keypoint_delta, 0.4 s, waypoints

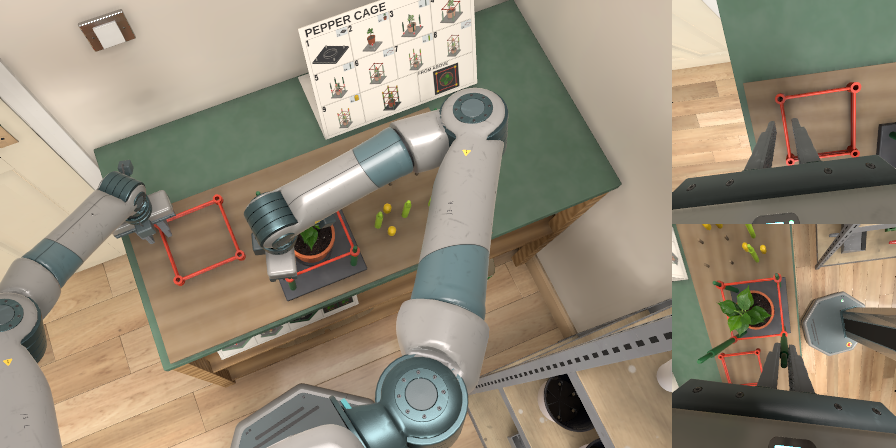R -96 1167 298, 0 100 0, 13 0 -99, 14. L -401 1357 410, 0 100 0, 92 0 40, 30. Base. Camera 1428, 0 95 30, 100 0 0

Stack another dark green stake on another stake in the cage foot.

R499526500503500486499500514 L500500500 B500500500
